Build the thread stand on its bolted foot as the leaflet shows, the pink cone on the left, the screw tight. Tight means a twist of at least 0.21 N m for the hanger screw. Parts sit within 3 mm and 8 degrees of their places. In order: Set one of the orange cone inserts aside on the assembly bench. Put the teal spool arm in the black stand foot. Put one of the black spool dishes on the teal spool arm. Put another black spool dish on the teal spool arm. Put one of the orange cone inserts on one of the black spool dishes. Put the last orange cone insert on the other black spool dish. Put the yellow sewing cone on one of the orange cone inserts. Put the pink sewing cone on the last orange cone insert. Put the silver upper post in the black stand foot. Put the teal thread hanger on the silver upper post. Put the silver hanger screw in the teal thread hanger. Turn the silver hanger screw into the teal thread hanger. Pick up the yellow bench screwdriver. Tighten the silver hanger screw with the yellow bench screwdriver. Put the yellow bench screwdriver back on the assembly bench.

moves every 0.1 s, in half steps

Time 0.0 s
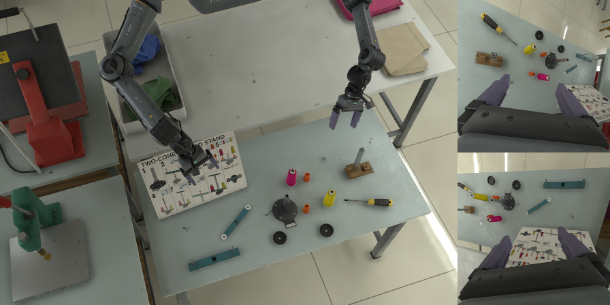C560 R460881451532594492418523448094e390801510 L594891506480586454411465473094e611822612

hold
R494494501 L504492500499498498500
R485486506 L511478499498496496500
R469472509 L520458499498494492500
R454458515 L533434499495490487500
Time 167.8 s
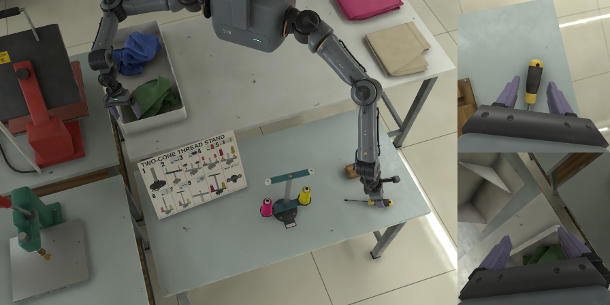C560 R371913540519594473403523512094e362842631 L641964459539592495488500401056e610848516

L502536499
L503528501
L502520499
L502512499
L502506499
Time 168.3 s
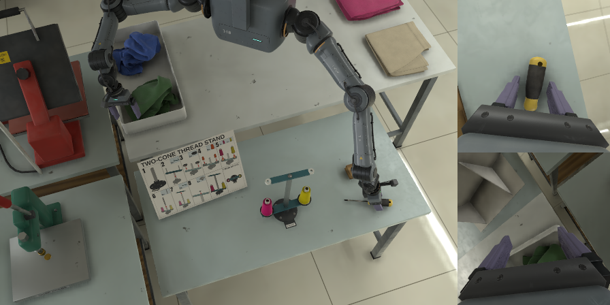C560 R371913540519594473403523512094e362842631 L642971459540592495488500401056e605854514

L500502500
hold
L500500500500500500460
L500500500500500500460
L500500500500500500460
hold
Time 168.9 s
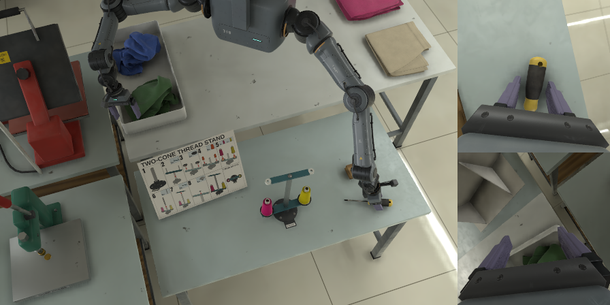C560 R371913540519594473403523512094e362842631 L642972459540592495488500401045e605855514

L500500500500500500460
L500500500500500500462
hold
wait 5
L500492500
L500482500
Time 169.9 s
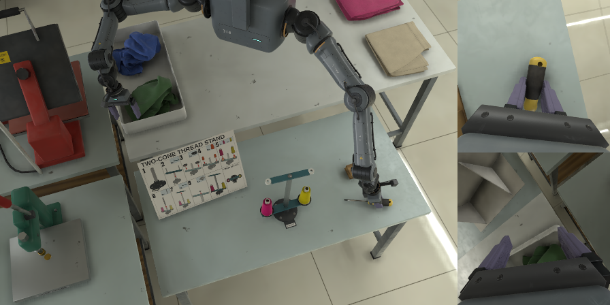C560 R371913540519594473403523512094e362842631 L642970459540592495488500401033e606854515

L499468498497502499500
L496454497496504497500
L485444492493508495500
L475440486487514493500
L464438483482518491500
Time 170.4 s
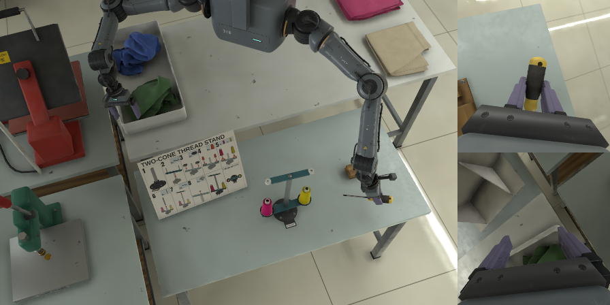C560 R371913540519594473403523512094e362842631 L638956457543589484480493402033e615843519

L458434479477522490500
L452432477475524486500
L452432477475524486500
L451432476476524488500
L452430477476524488500
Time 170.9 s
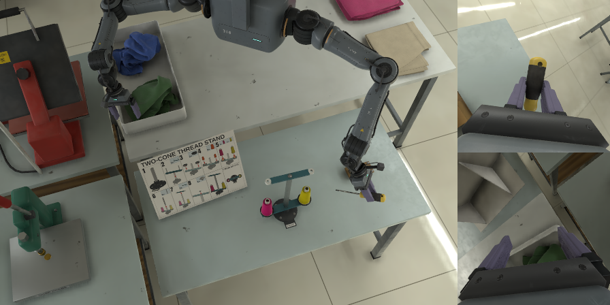C560 R371913540519594473403523512094e362842631 L624937451546576455456475414033e626835529

L453430479475524486500
L452432477475526486500
L450432476475526486500
L451430478474524489500
L451430478474524489500
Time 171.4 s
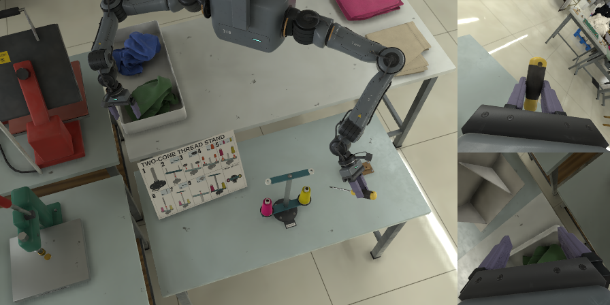C560 R371913540519594473403523512094e362842631 L611918445541556428434463434033e633833538

L451430478475526486500
L450430481475526486500
L448428482475524486500
L447428480475524486500
L445428481473526487500
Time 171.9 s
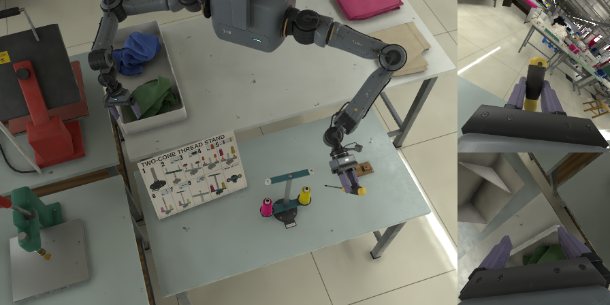C560 R371913540519594473403523512094e362842631 L597898440528533410417461460033e635833543

L443428482473526487500
L442428483473526487500
L443426485473526487500
L440424488475524486500
L436426490475524486500
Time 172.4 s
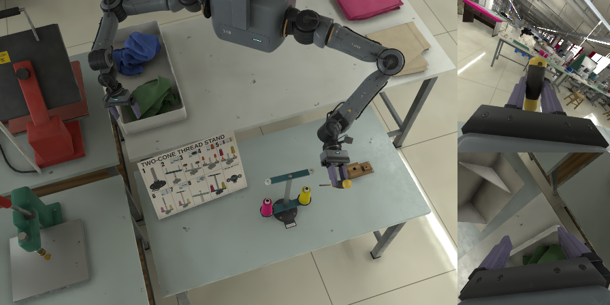C560 R371913540519594473403523512094e362842631 L581878436508507401406467490033e633834539

L436428493473526487500
L436428497473526487500
L431428502475524486500
L429432510475524486500
L426436518475524486500
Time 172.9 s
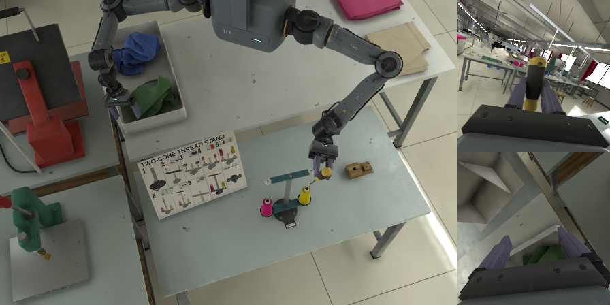C560 R371913540519594473403523512094e362842631 L562859437484484403404481519033e631835536

L423444529476524488500
L421454539476524488500
L422468549476524488500e487502480
L429480555479520490500
L447488545485514492500
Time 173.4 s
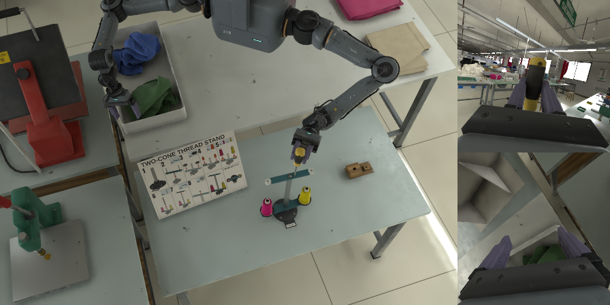C560 R371913540519594473403523512094e362843631 L541849449462468413409497541033e628836531

L465496532491510496500
L483498515495506498500
L496500505
hold
hold
L502504499
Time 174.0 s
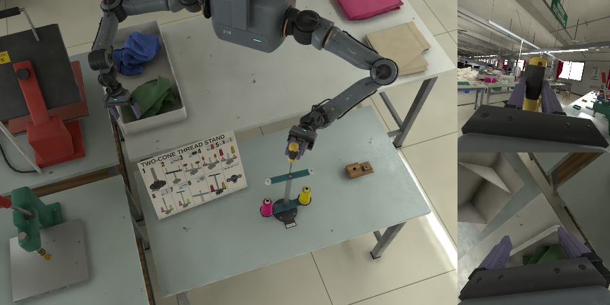C560 R371913540519594473403523512094e362843631 L538849452459465416410500544033e627837530

L502510499
L502516499503500501500
L501518497
L499516498
L500514500500504500500
